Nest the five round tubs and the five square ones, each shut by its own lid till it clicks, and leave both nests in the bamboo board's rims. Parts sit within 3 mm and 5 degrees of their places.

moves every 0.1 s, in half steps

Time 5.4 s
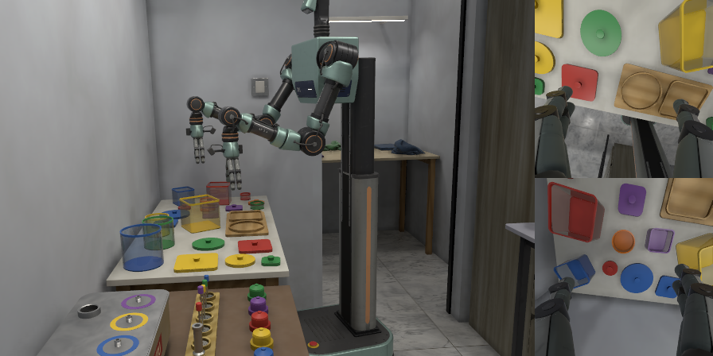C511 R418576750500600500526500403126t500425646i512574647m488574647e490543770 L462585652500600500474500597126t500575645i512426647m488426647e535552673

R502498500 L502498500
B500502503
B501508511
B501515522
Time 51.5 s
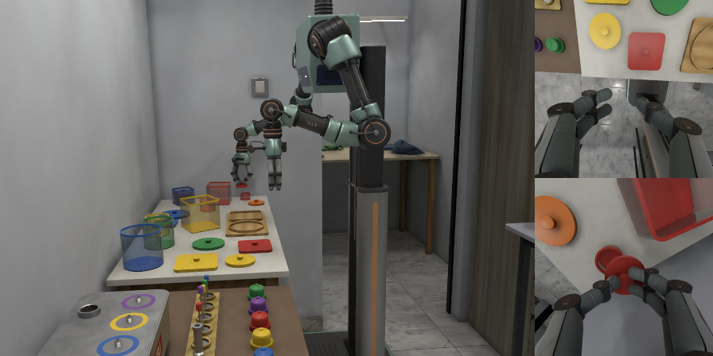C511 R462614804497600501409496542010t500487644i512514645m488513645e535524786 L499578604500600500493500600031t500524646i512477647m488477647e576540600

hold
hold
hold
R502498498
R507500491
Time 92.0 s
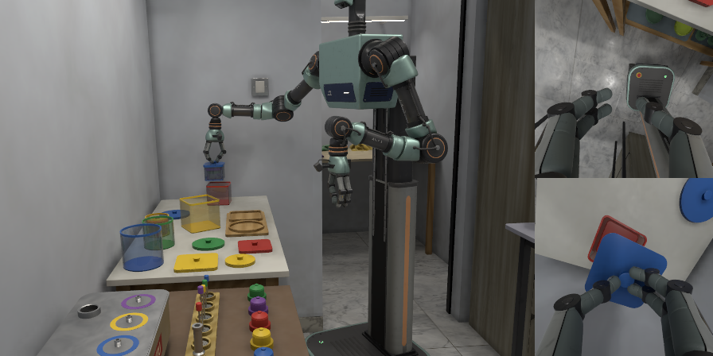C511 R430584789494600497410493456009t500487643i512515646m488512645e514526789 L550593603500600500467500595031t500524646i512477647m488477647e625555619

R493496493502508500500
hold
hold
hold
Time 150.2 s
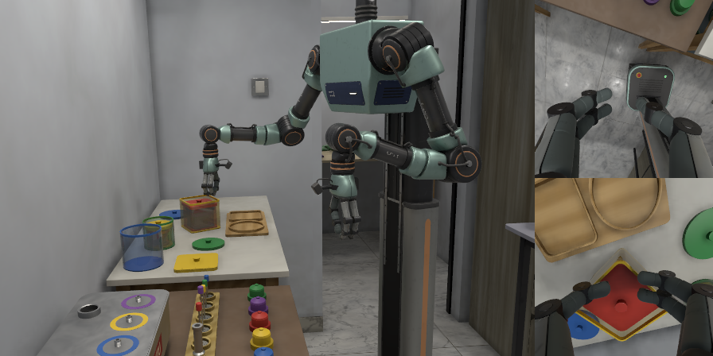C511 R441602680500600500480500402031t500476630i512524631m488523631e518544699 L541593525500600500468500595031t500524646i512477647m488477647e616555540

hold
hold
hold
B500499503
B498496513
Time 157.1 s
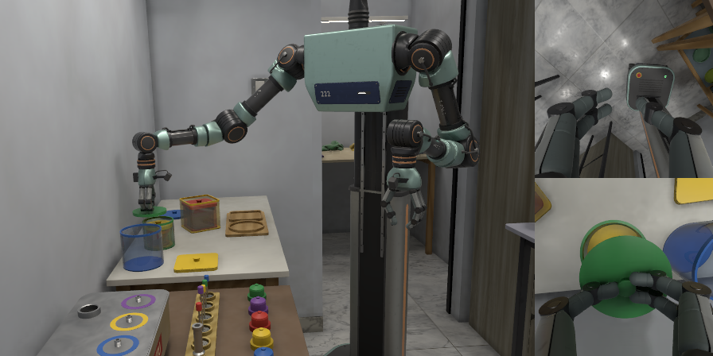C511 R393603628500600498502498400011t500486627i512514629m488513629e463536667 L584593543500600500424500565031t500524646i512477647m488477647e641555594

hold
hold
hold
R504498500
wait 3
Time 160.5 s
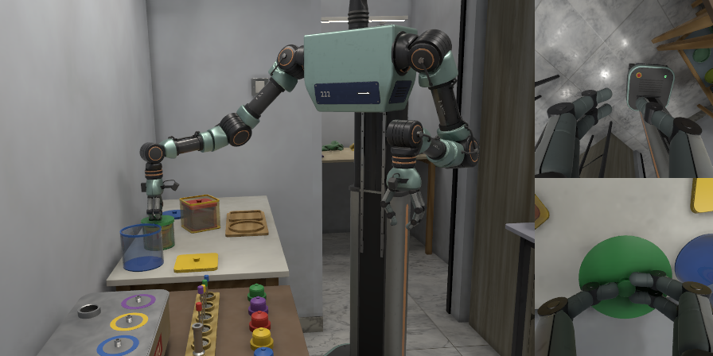C511 R398612632501600498502498400011t500486627i512514629m488513629e466539670 L583593542500600500424500565031t500524646i512477647m488477647e641555594

R502466498500500500500i500486493m500487493
R500450496
R497440490
R492436485498500502500
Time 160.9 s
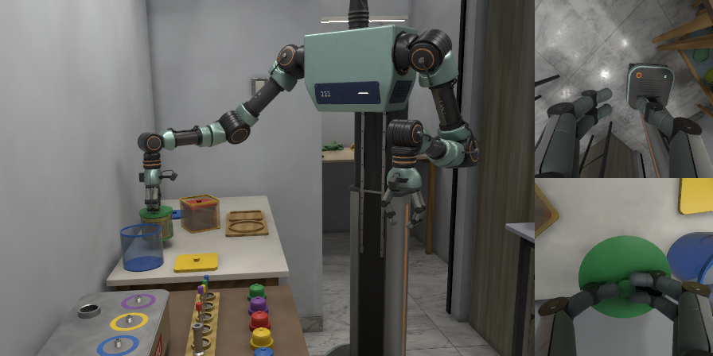C511 R397602630501600498502498400010t500486627i512514630m488513629e465537672 L584593543500600500424500565031t500524646i512477647m488477647e641555594

R488436481
R488438481498500500500
R488434481
R490436481498500500500
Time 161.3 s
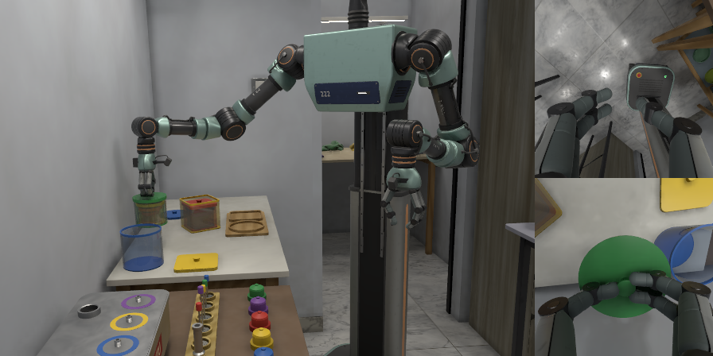C511 R394590626500600497502497400010t500486627i512514630m488513629e461534671 L584593542500600500424500565031t500524646i512477647m488477647e641555594

R492444483
R494452487i500485491
R495462489
R497474492
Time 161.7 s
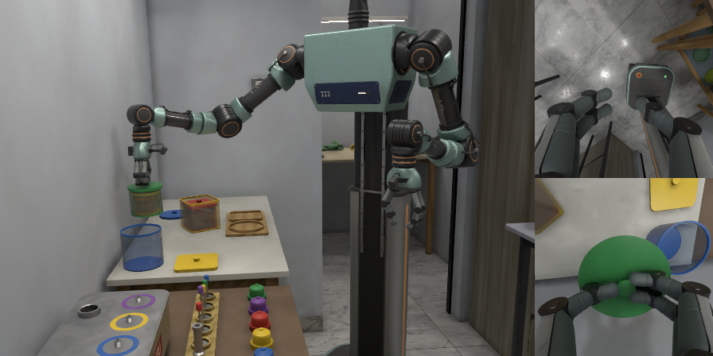C511 R391579623500600496503496400010t500486627i512514630m488513629e459531668 L584593543500600500424500565031t500524646i512477647m488477647e641555594

R500484496
R502492500
hold
hold
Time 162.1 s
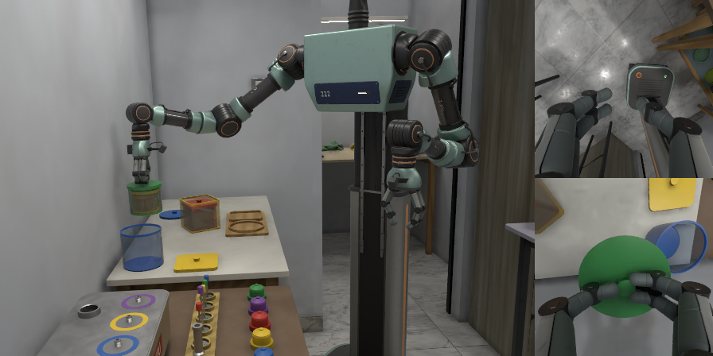C511 R391579623500600496503496400010t500486627i512514630m488513629e458530667 L584593543500600500424500565031t500524646i512477647m488477647e641555594

hold
hold
B499499506
B496496520
B493491538
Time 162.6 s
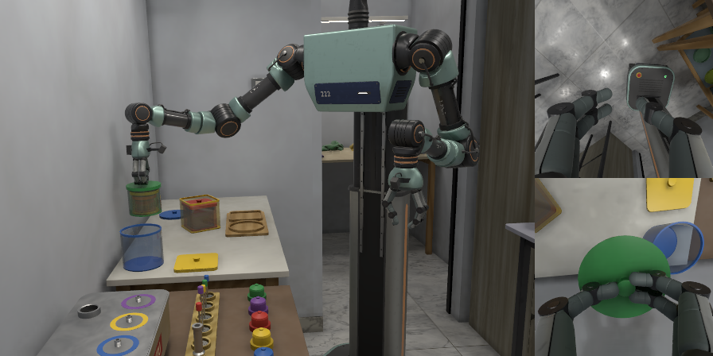C511 R391579620500600496504496400010t500486627i512514630m488513629e457530665 L585593543500600500423500564031t500524646i512477647m488477647e642555597

B490488551
B489486558
B489487557
B491488550
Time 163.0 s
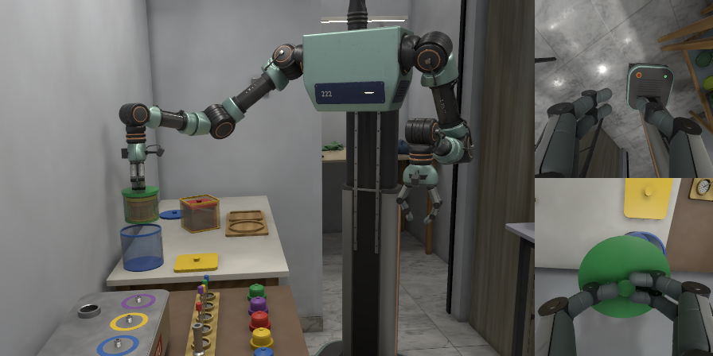C511 R395578596501600496522496402010t500486627i512514630m488513629e452530652 L599593554500600500413500549031t500524646i512477647m488477647e646555615

B494492535
B498497515
R504496498498500500500
hold
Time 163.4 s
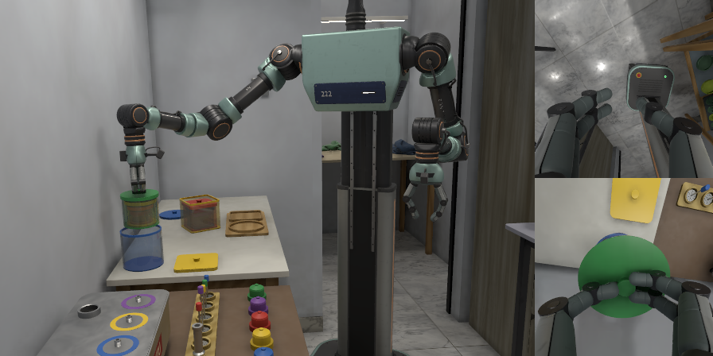C511 R397579586501600496528496404010t500486627i512514630m488513629e451530646 L604593558500600500410500544031t500524646i512477647m488477647e646555622

hold
hold
hold
hold
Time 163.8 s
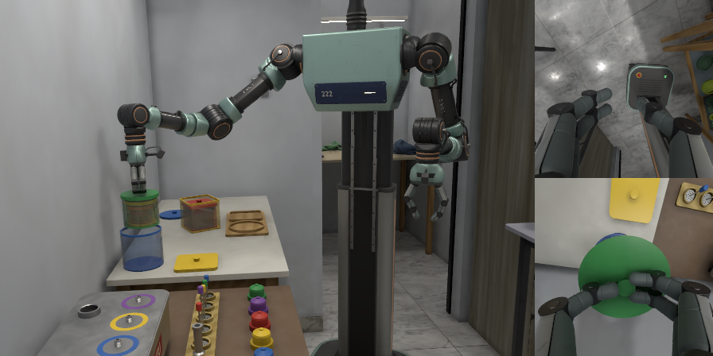C511 R398578586501600496528496404010t500486627i512514630m488513629e451530647 L604593557500600500410500544031t500524646i512477647m488477647e646555622

hold
hold
hold
R495494494
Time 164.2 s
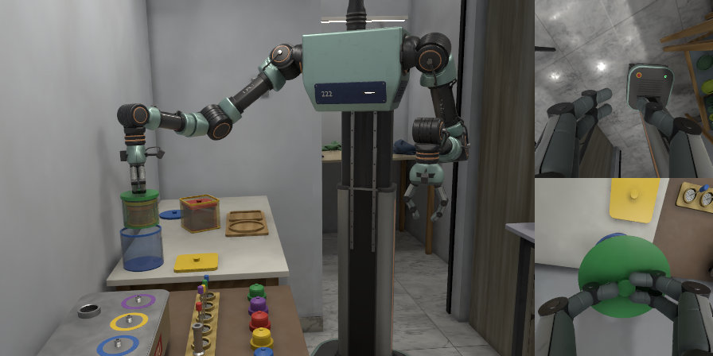C511 R397579586501600496528496404010t500486627i512514630m488513629e451530647 L604593557500600500410500544031t500524646i512477647m488477647e646555622

R488494487
R488496481
R490496481
R495496489500500502500
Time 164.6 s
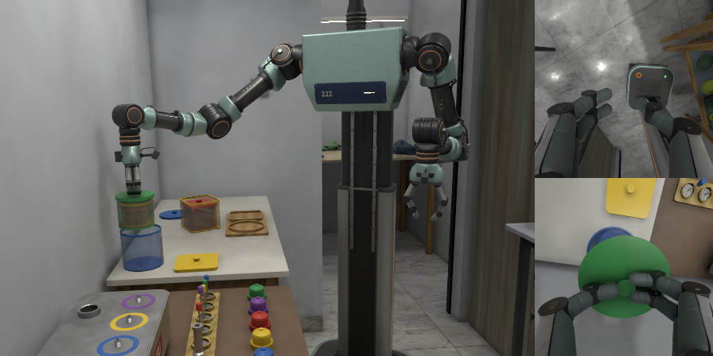C511 R394578582501600496528496404010t500486627i512514630m488513629e451529640 L604593557500600500410500544031t500524646i512477647m488477647e646555622

hold
R502494504
hold
hold
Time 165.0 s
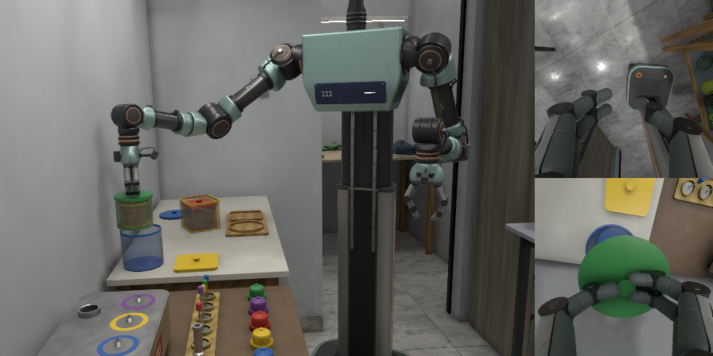C511 R394578582501600496528496404010t500486627i512514630m488513629e451529640 L604593557500600500410500544031t500524646i512477647m488477647e646555622

hold
hold
hold
R505496511
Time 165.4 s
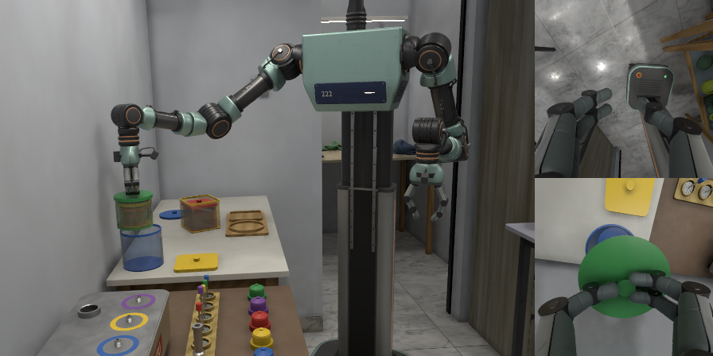C511 R394578582501600496528496404010t500486627i512514630m488513629e451529640 L604593557500600500410500544031t500524646i512477647m488477647e646555622

R508496521
R509500527500500498500
R509510527
R508526521498500498500
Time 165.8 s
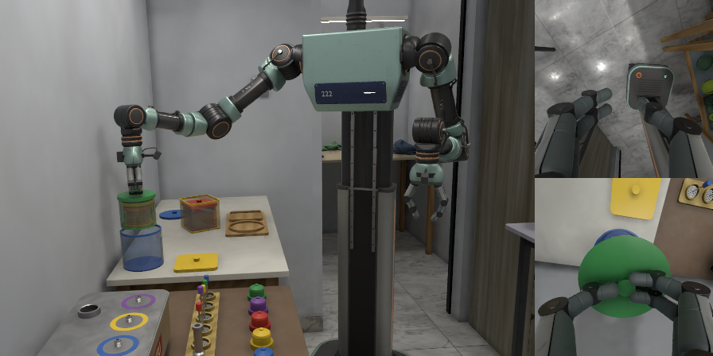C511 R395579586501600496528496404010t500486627i512514630m488513629e450530646 L604593557500600500410500544031t500524646i512477647m488477647e646555622

R505538511
R502546504
R504552502
R504556502
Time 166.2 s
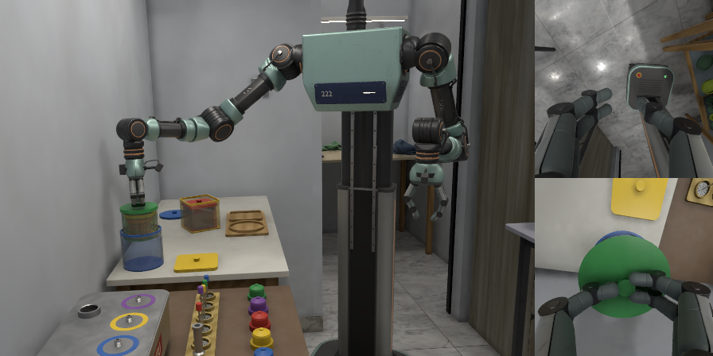C511 R395589588502600495528494404010t500486627i512514630m488513629e452532646 L604593557500600500410500544031t500524646i512477647m488477647e646555622

R502552502
R504548500
R502542502
R504536502
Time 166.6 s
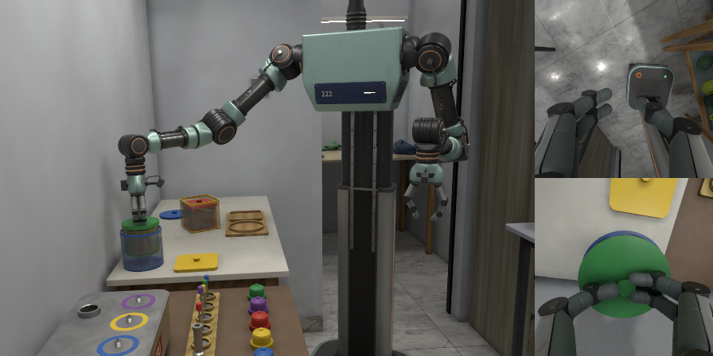C511 R396603588502600495528494404010t500486627i512514630m488513629e454534643 L604593557500600500410500544031t500524646i512477647m488477647e646555622

R502526502
R502520500
R504518500
R504518502t500514492i500485490
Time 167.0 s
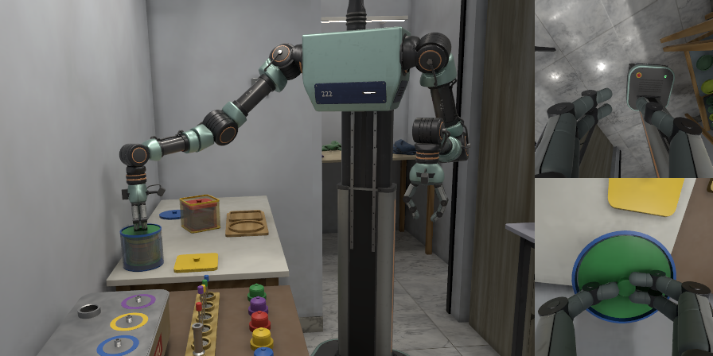C511 R396609588502600495528494404010t500486627i512514630m488513629e455535640 L604593557500600500410500544031t500524646i512477647m488477647e646555622

R502516502
R502508502
hold
hold
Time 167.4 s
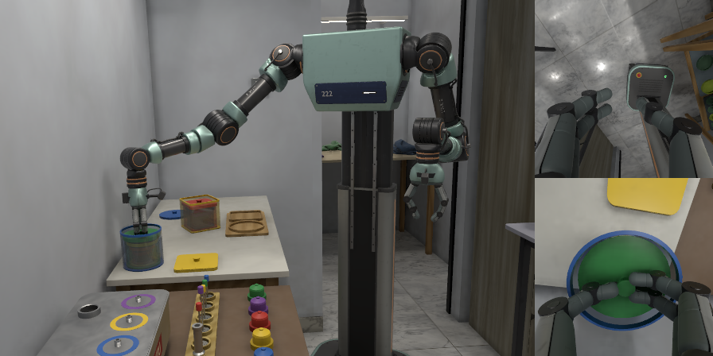C511 R396611588502600495528495404010t500486627i512514629m488513629e456535639 L604593557500600500410500544031t500524646i512477647m488477647e646555622

hold
Rt500507497i500492496m500493497
R502498502t500500501i500499500m500499500
R502496502t500499500i500501500m500501500
Rt500498500i500502500m500502500
R502494502t500497499i500503499m500503499
R502490502t500492502i500507500m500508500
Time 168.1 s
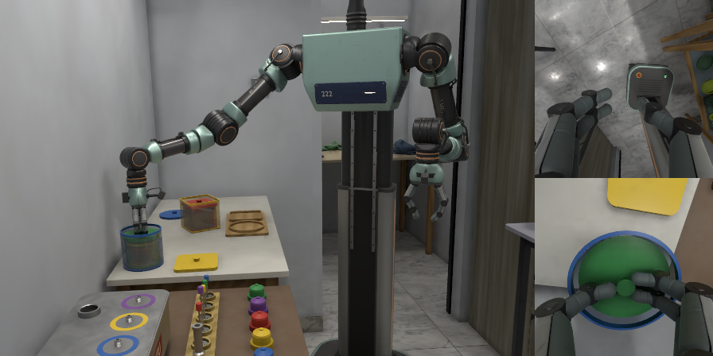C511 R396611588502600495528495404018t500482628i512517630m488516630e456535639 L604593557500600500410500544031t500524646i512477647m488477647e646555622

R504474502t500492501i500508500m500509500
R512458501t500495501i500505501m500506501
R534460500502498500500
R560470499
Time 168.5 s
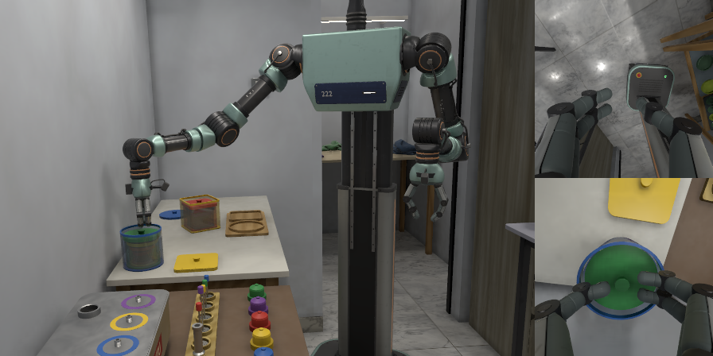C511 R401604588502600496528495404031t500476629i512524630m488523630e456536644 L604593557500600500410500544031t500524646i512477647m488477647e646555622

R584484497502496502500
R598496497502496502500
R592516496502496500500
R576534495502496500500
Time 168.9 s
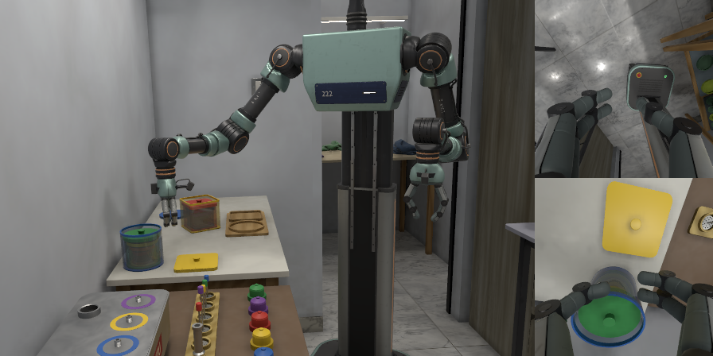C511 R420605587501600497531497405031t500476629i512524630m488523631e464544654 L604593558500600500410500544031t500524646i512477647m488477647e646555622

R570554496502496500500
R572570496502496500500
R566578499502496500500
R558582499502496502500
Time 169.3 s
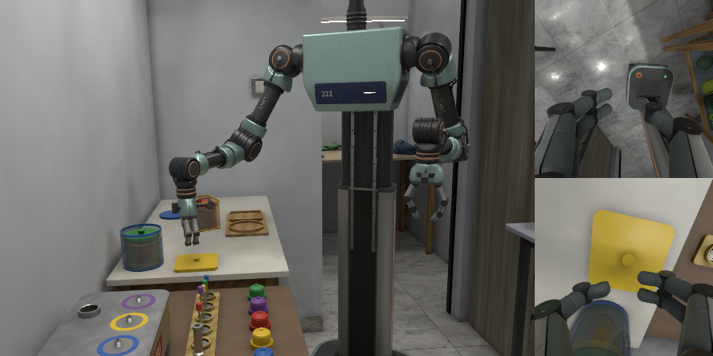C511 R434621586501600499534499406031t500476629i512524630m488523631e475552653 L604593557500600500410500544031t500524646i512477647m488477647e646555622

R534572500502498502500
R514560500
R502540500
R500528502
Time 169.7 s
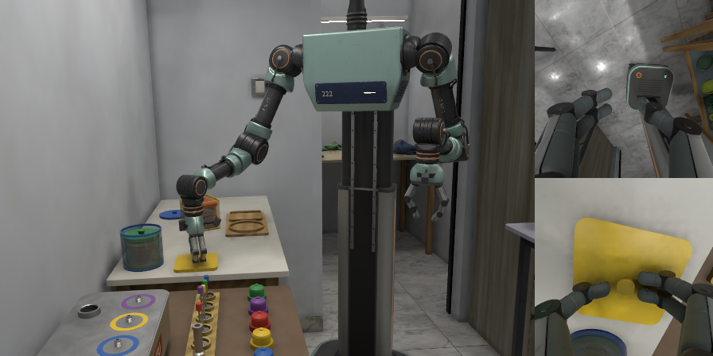C511 R437633586500600501535500406031t500476629i512524630m488523631e481554649 L604593557500600500410500544031t500524646i512477647m488477647e646555622

R502512502
hold
hold
Rm500501501
Rt500500501i500501501
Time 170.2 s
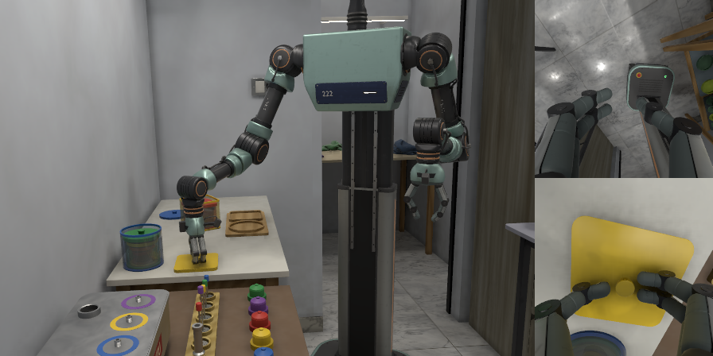C511 R437634586500600500535500406031t500476629i512523630m488523630e481554649 L604593557500600500410500544031t500524646i512477647m488477647e646555622

Rt500508501i500494501m500494501
Rt500512501i500489501m500489501
R500506504i500488500m500489500
Rt500502497i500497498m500497498
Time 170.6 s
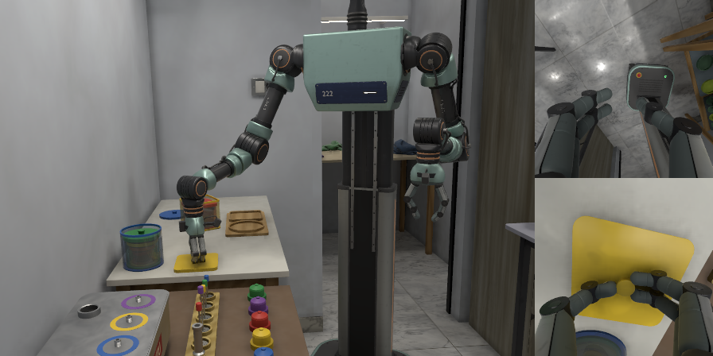C511 R437633586500600500535500406014t500484630i512515631m488515631e481554649 L604593557500600500410500544031t500524646i512477647m488477647e646555622

Rt500508493i500495495m500495495
Rt500514490i500490493m500490493
hold
R502502504t500515493i500487496m500488496
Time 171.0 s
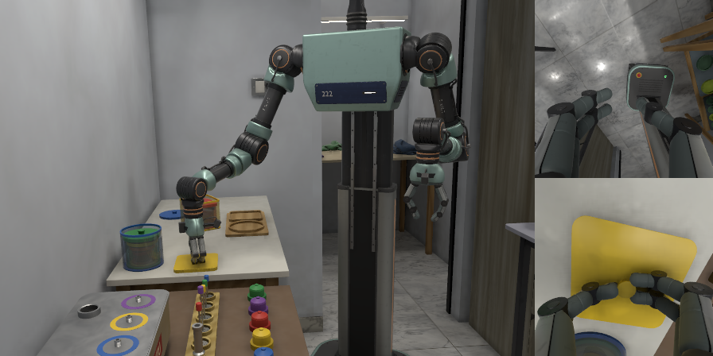C511 R437634586500600500535500406012t500486626i512515628m488514628e481554649 L604593557500600500410500544031t500524646i512477647m488477647e646555622

hold
R502504504i500487495m500487495
Rt500514492
hold
hold
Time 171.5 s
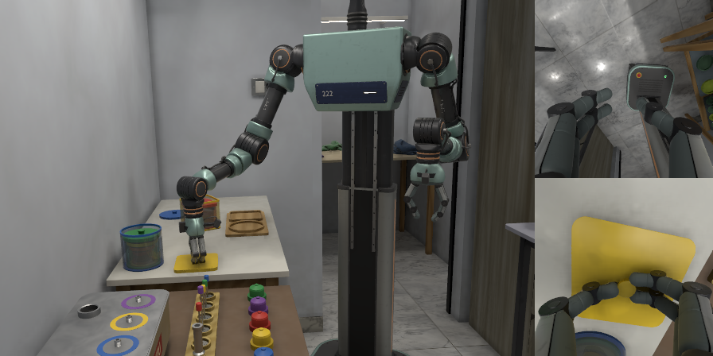C511 R437634586500600500535500406011t500486627i512514629m488514629e481554649 L604593557500600500410500544031t500524646i512477647m488477647e646555622

R502490504500506500500
R502470502500512500500
R499442494500524500500
R501420488500536500500
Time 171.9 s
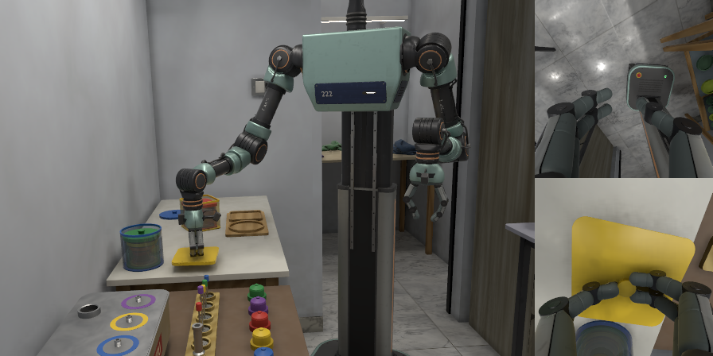C511 R437626585500600500521500402011t500486627i512514629m488514629e480554651 L604593557500600500410500544031t500524646i512477647m488477647e646555622

R500406480500544500500
R501400474498548500500
R500404468498548500500i500486493m500486493
R498416466500544498500
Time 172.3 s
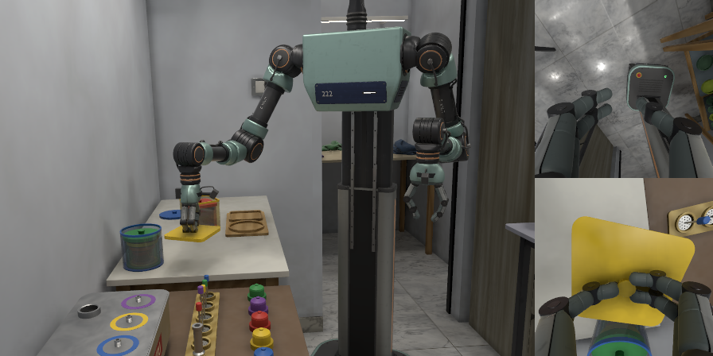C511 R437605578499600499486498401011t500486627i512514630m488514630e476552650 L604593557500600500410500544031t500524646i512477647m488477647e646555622

R498438464500536498500
R500466468500524500500
R502484482
hold
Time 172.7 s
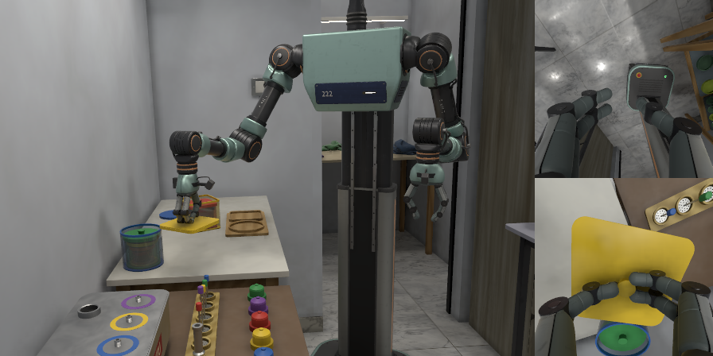C511 R437598573500600499471499404011t500486628i512514630m488514630e475551643 L604593557500600500410500544031t500524646i512477647m488477647e646555622

R502498502498500500500
hold
hold
hold
hold
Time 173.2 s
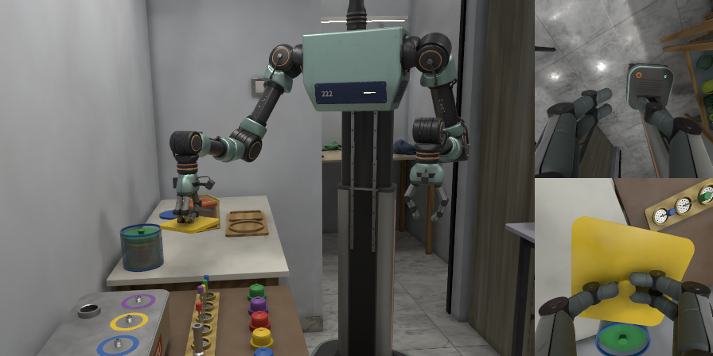C511 R437598573499600498471498404011t500486628i512514630m488514630e475551643 L604593557500600500410500544031t500524646i512477647m488477647e646555622

B498498498
B491494494
B481487488
B471480482
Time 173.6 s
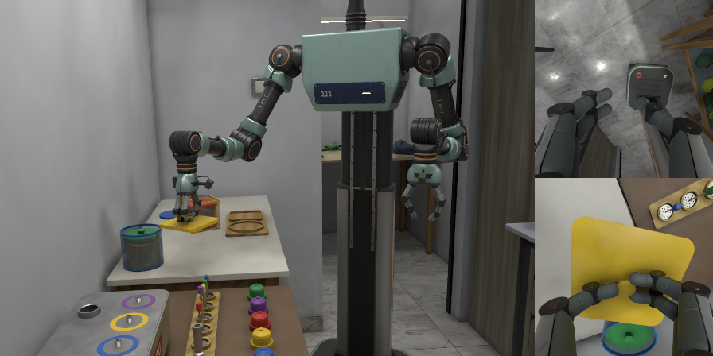C511 R435599578499600499470498405011t500486628i512514630m488514630e475551650 L602593560500600501411500545031t500524646i512477647m488477647e645555625

B461473475
B455469471
B450466468
B449465467
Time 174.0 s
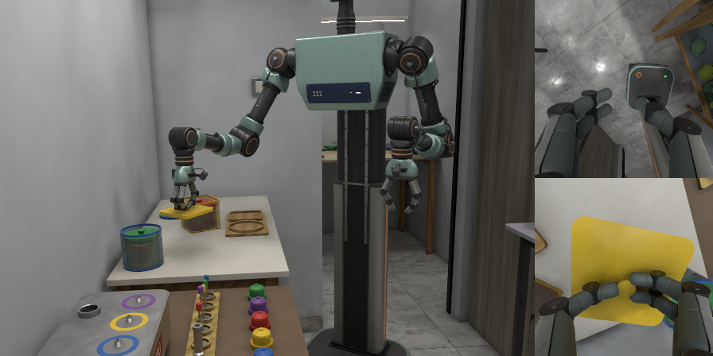C511 R427598615499600498462498408011t500486628i512514630m488514630e472551681 L591593583500600500415500553031t500524646i512477647m488477647e640555642

B447464466
B449466467
B452468469
B458472473
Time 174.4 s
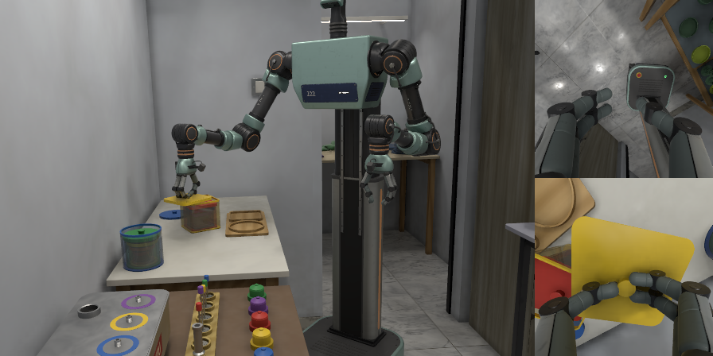C511 R421598658499600498452498412011t500486628i512514630m488514630e473551718 L582593609500600500421500561031t500524646i512477647m488477647e636555662

Rt500514492i500486491m500486491 B464476477
B474482483
B484489489
R501500492502500500500 B493495495
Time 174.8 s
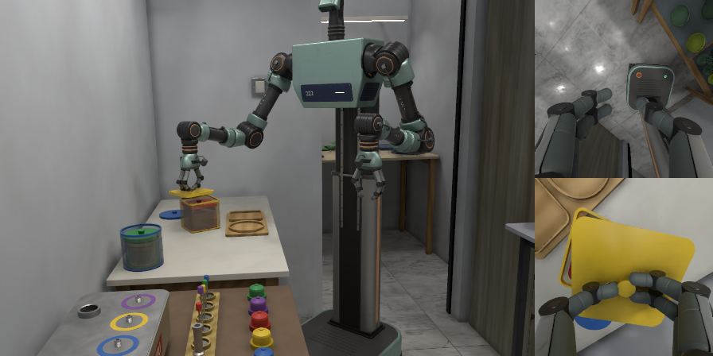C511 R420598682499600497448497415011t500486628i512514629m488514629e476551738 L578592624500600499424501565031t500524646i512477647m488477647e635555674

hold
hold
hold
hold
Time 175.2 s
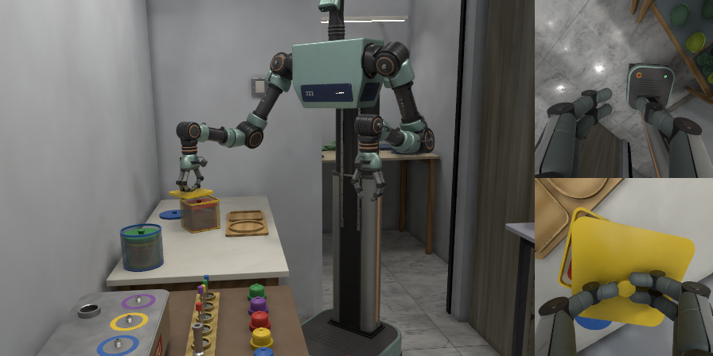C511 R420599680499600499447498415011t500486628i512514629m488514629e475551739 L578593622500600500424500565031t500524646i512477647m488477647e635555674

hold
hold
hold
hold
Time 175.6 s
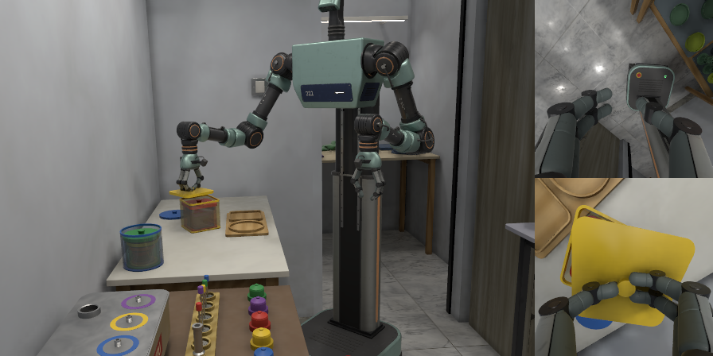C511 R420598682499600498447498415011t500486628i512514629m488514629e475551739 L578593623500600500424500565031t500524646i512477647m488477647e635555674

R499496488500514500500
R496494480500526500500
R494494481500528500500
R494496485500524502500
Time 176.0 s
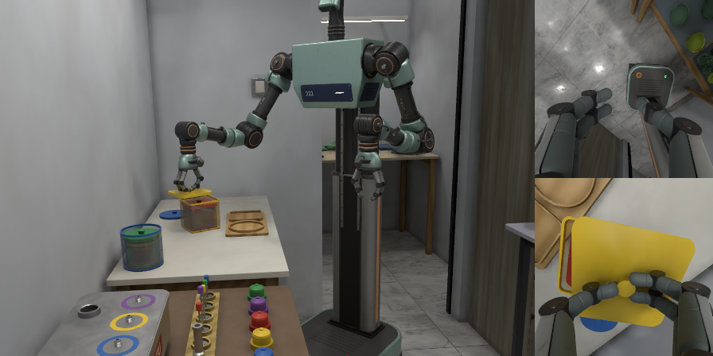C511 R419598678499600499435498424011t500486628i512514629m488514629e475550735 L578593623500600500424500565031t500524646i512477647m488477647e635555674

R499496490500514502500
hold
hold
hold
R500498502
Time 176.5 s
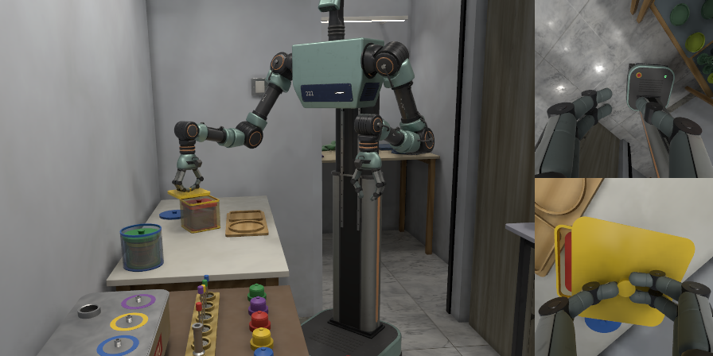C511 R419598677498600499431498428011t500486628i512514629m488514629e475550733 L578593623500600500424500565031t500524646i512477647m488477647e635555674

R507498509500502500500
R521496522
R532498533
R536506538502502498500
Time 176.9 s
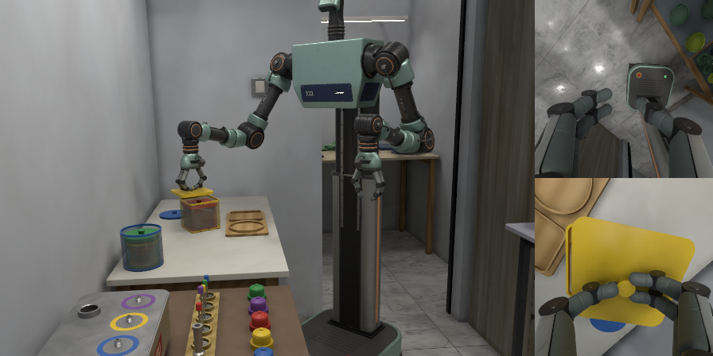C511 R422598681498600499430498428011t500486628i512514629m488514629e477552739 L578593623500600500424500565031t500524646i512477647m488477647e635555674

R532516533
R520528520t500514493
R509530507
R504524502
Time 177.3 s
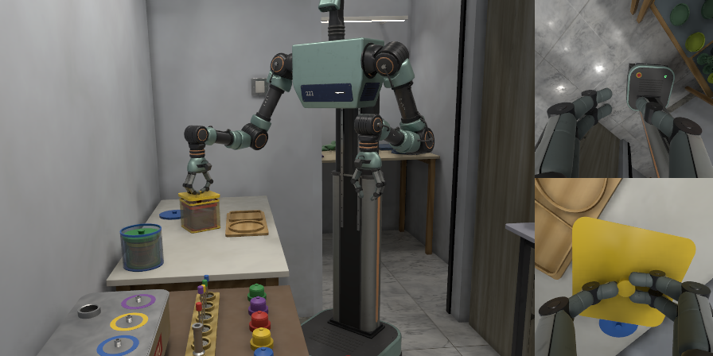C511 R427603685500600500429500429011t500486628i512514629m488513629e480553744 L578593623500600500424500565031t500524646i512477647m488477647e635555674

R502516500
R500512502
R500510502
R502504502
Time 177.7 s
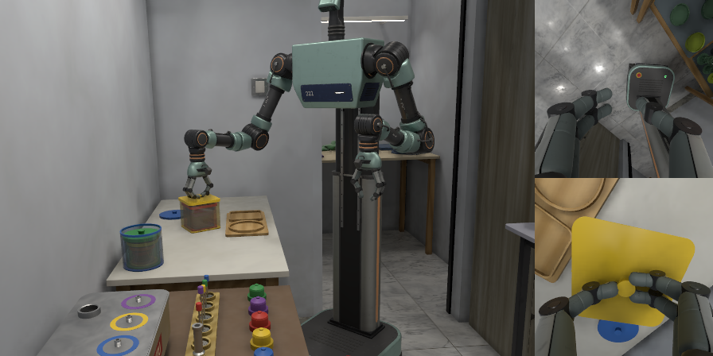C511 R427607685500600500429500429011t500486628i512514629m488513629e481554743 L578593623500600500424500565031t500524646i512477647m488477647e635555674

hold
hold
R502508502
R502514502
R502518502
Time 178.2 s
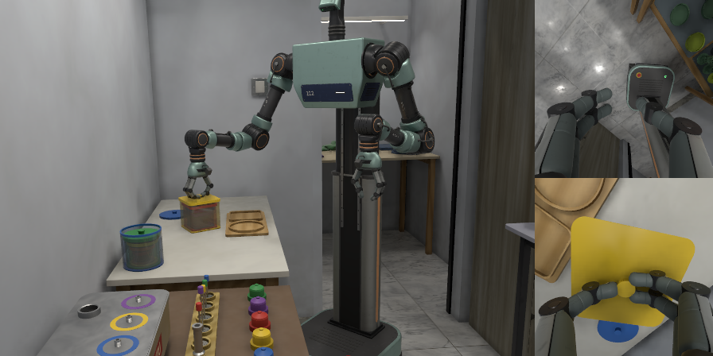C511 R427607685499600500429499429011t500486628i512514629m488513629e481554743 L578593623500600500424500565031t500524646i512477647m488477647e635555674

R502524502
R502530502t500516490i500487494m500487494
R502534502
R502534502
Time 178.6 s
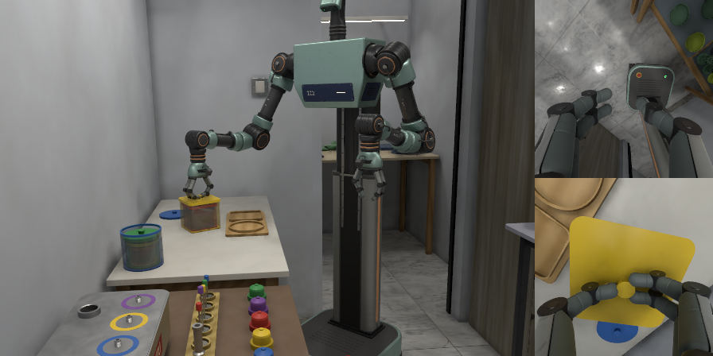C511 R427607685498600499430498429011t500485626i512513628m488513628e481554743 L578593623500600500424500565031t500524646i512477647m488477647e635555674

hold
hold
R502516504
R502502504
